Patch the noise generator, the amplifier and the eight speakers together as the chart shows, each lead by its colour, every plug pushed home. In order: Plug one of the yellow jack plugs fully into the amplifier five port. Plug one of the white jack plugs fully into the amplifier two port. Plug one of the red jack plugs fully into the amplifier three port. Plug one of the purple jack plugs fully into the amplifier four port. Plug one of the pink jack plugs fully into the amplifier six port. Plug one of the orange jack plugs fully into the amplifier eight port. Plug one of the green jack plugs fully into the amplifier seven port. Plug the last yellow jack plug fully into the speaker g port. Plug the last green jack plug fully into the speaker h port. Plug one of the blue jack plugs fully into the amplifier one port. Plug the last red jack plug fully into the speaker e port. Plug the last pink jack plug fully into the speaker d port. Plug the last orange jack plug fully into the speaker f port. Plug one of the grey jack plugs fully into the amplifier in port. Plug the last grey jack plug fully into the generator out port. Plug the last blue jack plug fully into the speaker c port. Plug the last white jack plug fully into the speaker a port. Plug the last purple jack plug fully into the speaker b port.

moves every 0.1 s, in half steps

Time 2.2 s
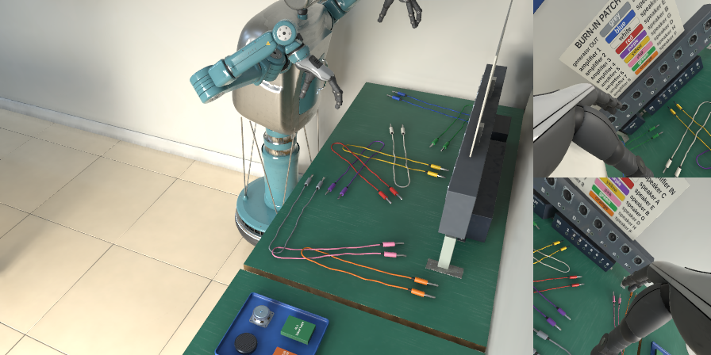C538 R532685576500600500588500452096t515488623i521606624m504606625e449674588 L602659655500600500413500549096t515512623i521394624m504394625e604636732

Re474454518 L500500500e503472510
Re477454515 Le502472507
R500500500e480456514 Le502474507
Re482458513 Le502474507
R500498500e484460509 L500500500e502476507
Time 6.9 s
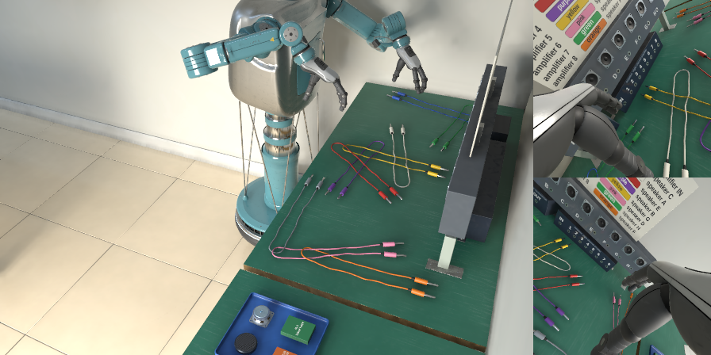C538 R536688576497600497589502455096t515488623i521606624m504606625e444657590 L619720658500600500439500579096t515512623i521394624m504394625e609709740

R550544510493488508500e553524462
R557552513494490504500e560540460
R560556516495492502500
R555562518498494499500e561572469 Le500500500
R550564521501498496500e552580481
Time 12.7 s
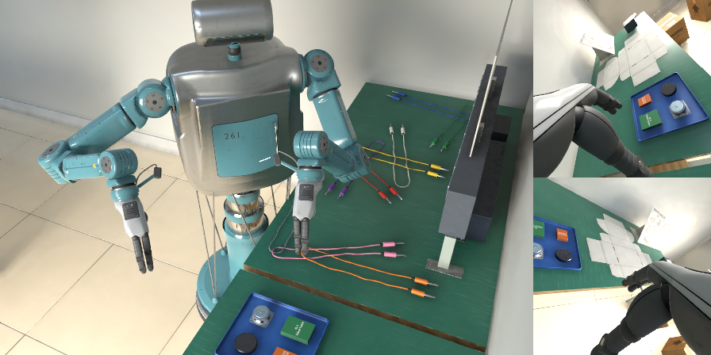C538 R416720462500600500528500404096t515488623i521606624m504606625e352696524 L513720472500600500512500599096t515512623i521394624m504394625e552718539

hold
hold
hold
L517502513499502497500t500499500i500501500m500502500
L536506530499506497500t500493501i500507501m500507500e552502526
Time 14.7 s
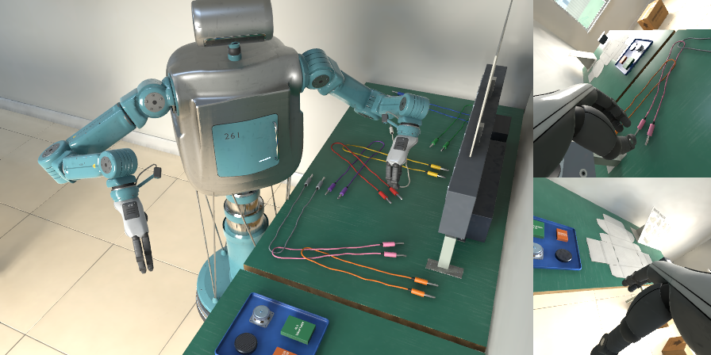C538 R416720462500600500528500404096t515488623i521606624m504606625e352696524 L585733536507599490549505587014t516467623i521439624m504436624e580717621

L588530597t499506502i500495501m500497501e465504549
L587534599502504501500i500496501
L585536598
L581538598504500501500
L578538599506500502500
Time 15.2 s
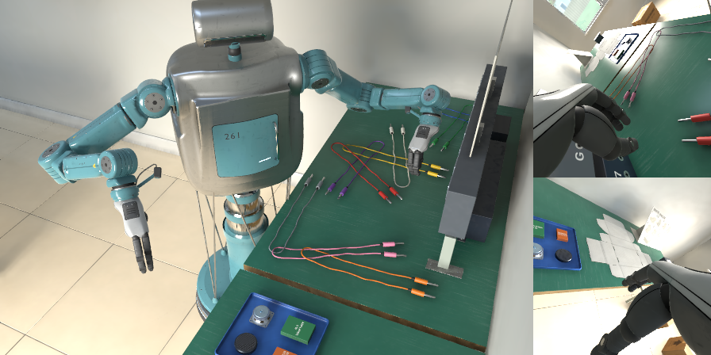C538 R416720462500600500528500404096t515488623i521606624m504606625e352696524 L609742563507599490553505585024t515472624i521434626m504433625e573717632

L578540601505498504500
L577540603
L577542603503498503500
L576544601505498504500
L570548594
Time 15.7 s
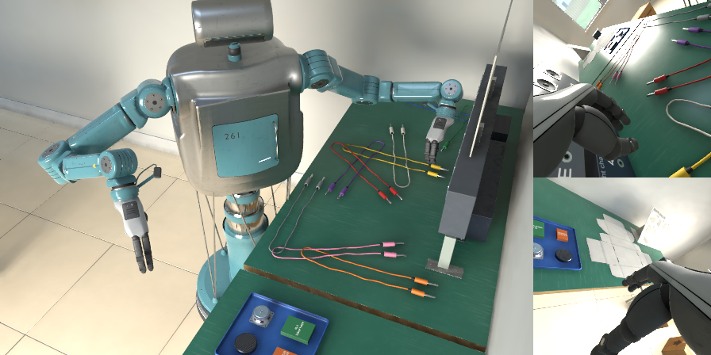C538 R416720462500600500528500404096t515488623i521606624m504606625e352696524 L630751589504600491552506585024t515472624i521434626m504433625e577711634

L559552582
L536556554504498501500
L514556525
L501538509
L499516502
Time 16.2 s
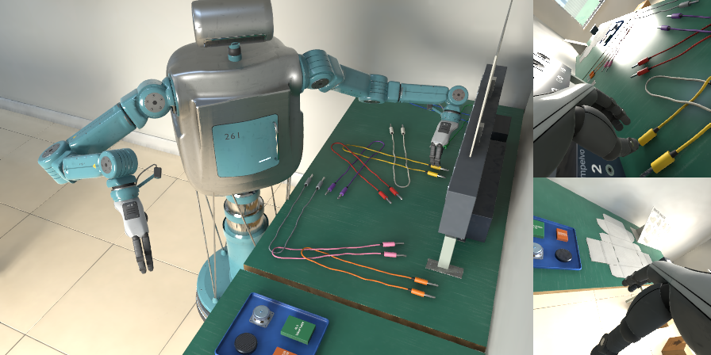C538 R416720462500600500528500404096t515488623i521606624m504606625e352696524 L637762599504600492551505586024t515472624i521434626m504433625e582708630

L499504502502500501500
hold
hold
L496518500
L491534501500502500500
L491542501
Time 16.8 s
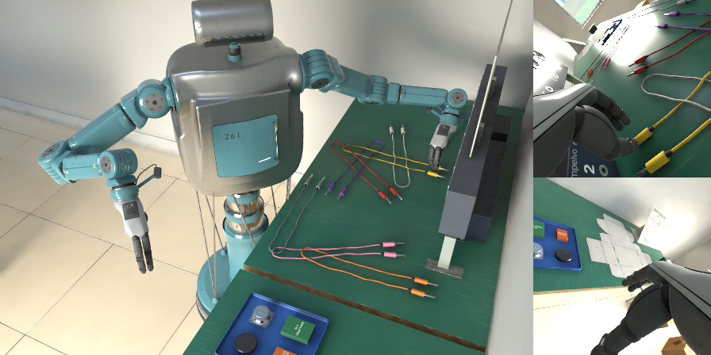C538 R416720462500600500528500404096t515488623i521606624m504606625e352696524 L636766599503600493552505586024t515472624i521434626m504433625e582709629

L494540500500502500500
L494532500
L496524500
L499520502
L502516501
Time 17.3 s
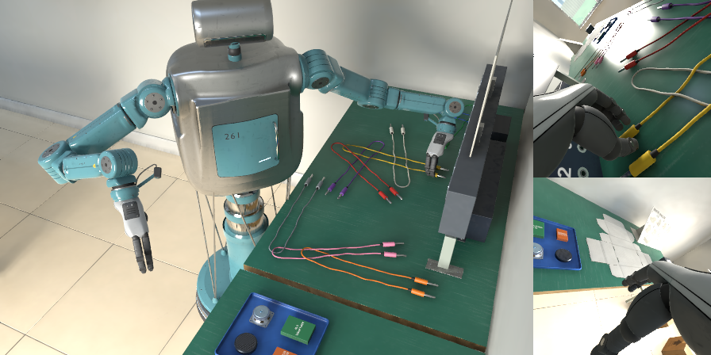C538 R416720462500600500528500404096t515488623i521606624m504606625e352696524 L634774599503600493552505585024t515472624i521434626m504433625e582711627

L501510498
L500504500
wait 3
L498504499t500501500
L500506500
hold
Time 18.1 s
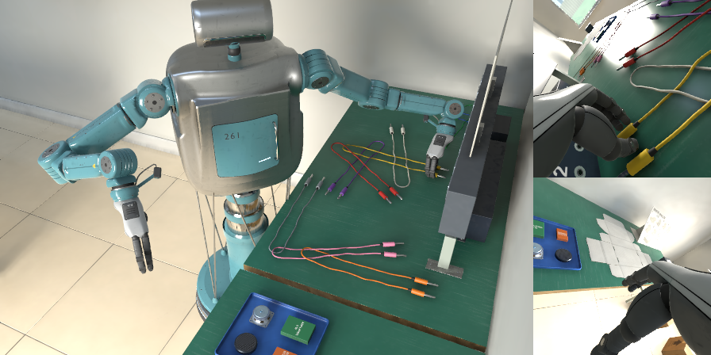C538 R416720462500600500528500404096t515488623i521606624m504606625e352696524 L635775599504600493552504585024t515472624i521434626m504433625e582711626

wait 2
Lt500496500i500506500m500505500
hold
Lt500496500i500506500m500505500
L498506499t500495500i500506500m500505500
Lt500495500i500506500m500505500
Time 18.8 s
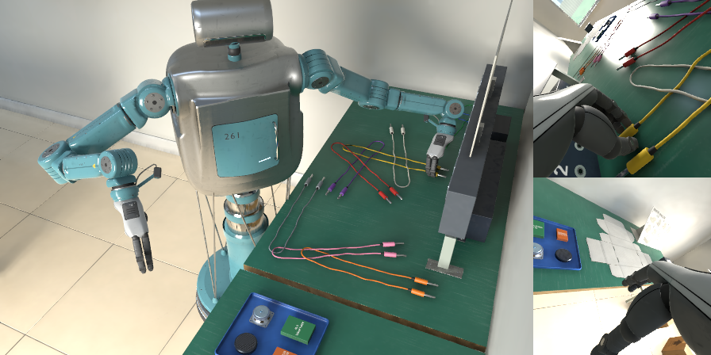C538 R416720462500600500528500404096t515488623i521606624m504606625e352696524 L635775599504600493552504585016t515471625i521441626m504439625e582711626

Lt500494500i500501500m500505500
Lt500494500m500505500
Lt500499499i500499499m500505500
Lt500494498i500505498m500501499
Lt501487496i499510497m500503498
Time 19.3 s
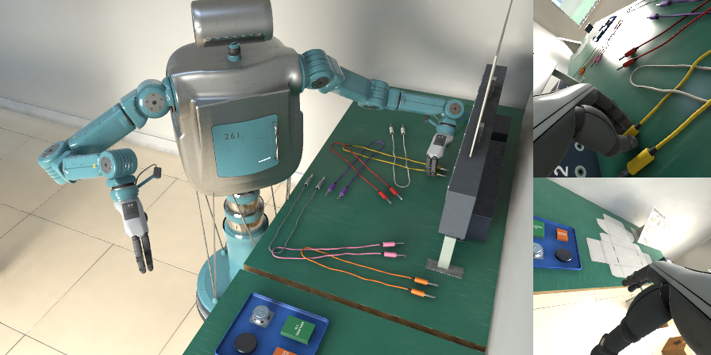C538 R416720462500600500528500404096t515488623i521606624m504606625e352696524 L635775599504600493552504585011t515469625i521442625m504444626e582711626

Lt502479494i499513496m500504497
Lt502478493i499512496m500505497
L498496499
L498478499t502480493i499512495
L498452499i499513495m501506497
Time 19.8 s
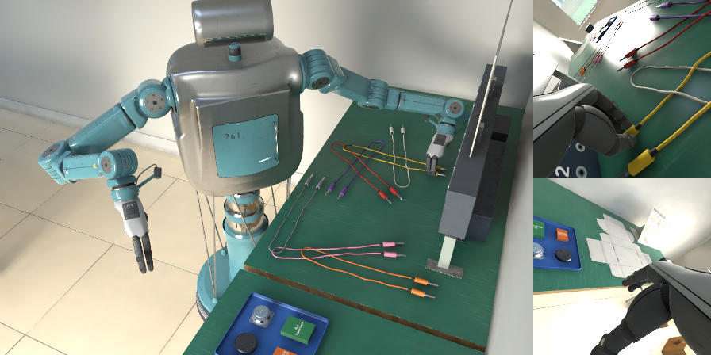C538 R416720462500600500528500404096t515488623i521606624m504606625e352696524 L635773599503600493552504585008t515466625i521444626m504443625e582711627

L500432500
L485430482
L459442449500494500500
L436464421500490500500
L429486405498488499500e451538512
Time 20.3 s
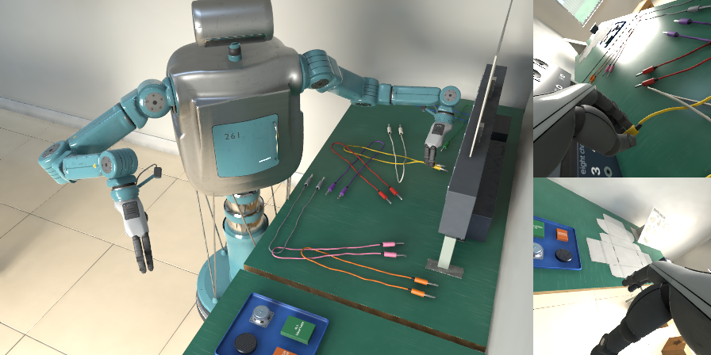C538 R416720462500600500528500404096t515488623i521606624m504606625e352696524 L627758590504600494549503587008t515466625i521444626m505444625e574713634

L449508408497488501500
L482530423497492501500
L513542443497496501500
L530542464
L528530481500498500500
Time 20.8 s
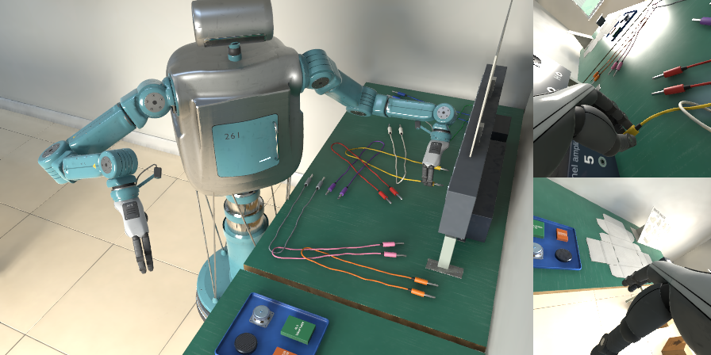C538 R416720462500600500528500404096t515488623i521606624m504606625e352696524 L624765572504600493544505590008t515466625i521444626m505443625e574719628

L514514492
hold
hold
hold
L506498496499502502500
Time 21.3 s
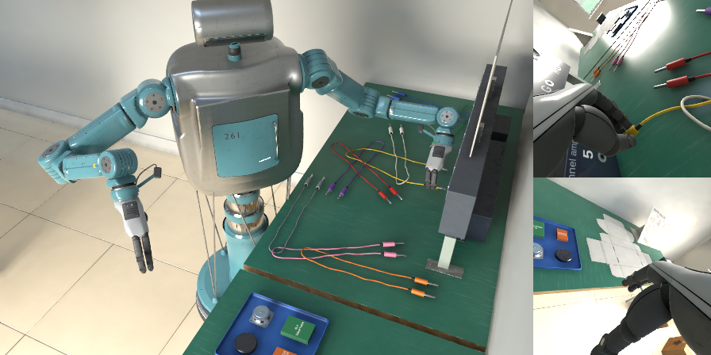C538 R416720462500600500528500404096t515488623i521606624m504606625e352696524 L625767571504600493543504590008t515466625i521444626m505443625e575719626

L512498490501502503500
L515498488501500503500
L514500492
L513498494t503481494
L511500493
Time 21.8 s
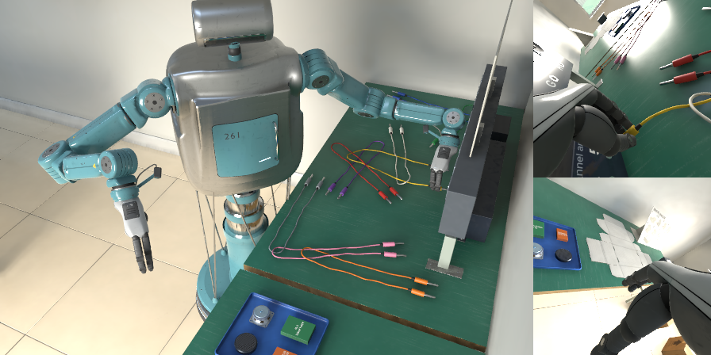C538 R416720462500600500528500404096t515488623i521606624m504606625e352696524 L629766569503600493544505590008t515466625i521444626m505444625e579717623

L508500496
hold
hold
hold
L497498501
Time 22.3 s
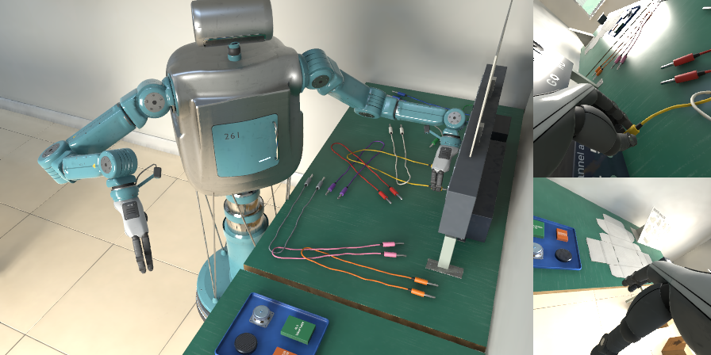C538 R416720462500600500528500404096t515488623i521606624m504606625e352696524 L629766569502600494544505590008t516466625i521444626m505443625e579717623

L490498505
L484500509
L481502510
hold
L496500500
